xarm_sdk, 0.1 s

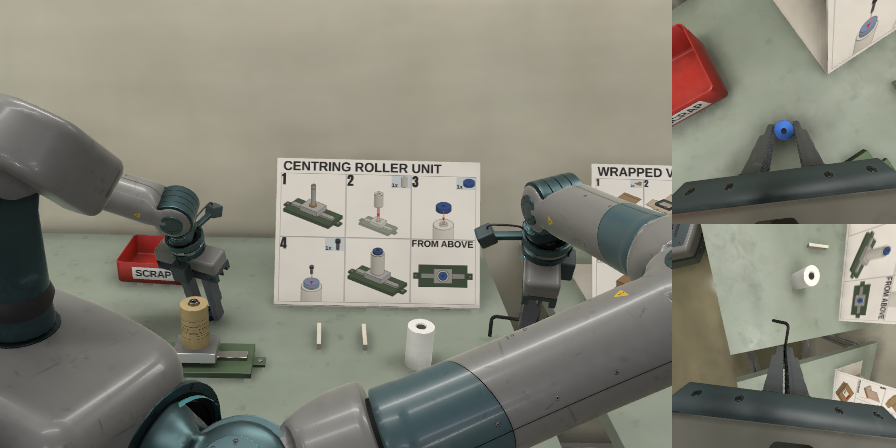R 706 -314 1000, 36 11 -93, 88 28 37, 4. L 661 288 837, 31 3 -95, 9 -100 0, 34. Base. Camera -300 -517 1625, 79 43 -43, 49 -87 3
right.set_servo_cartesian([706.0, -314.3, 1000.1, 158.0, 0.1, 107.5])
right.set_gripper_position(28)
left.set_servo_cartesian([661.4, 288.2, 837.2, -180.0, -18.1, 5.0])
left.set_gripper_position(227)
base.move(0.0, 0.0, 0.0)

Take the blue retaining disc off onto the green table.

right.set_servo_cartesian([706.3, -314.0, 1000.1, 158.0, 0.1, 107.6])
right.set_gripper_position(0)
left.set_servo_cartesian([661.5, 287.1, 836.2, -180.1, -18.0, 5.0])
left.set_gripper_position(492)
base.move(0.1, 0.0, 0.0)
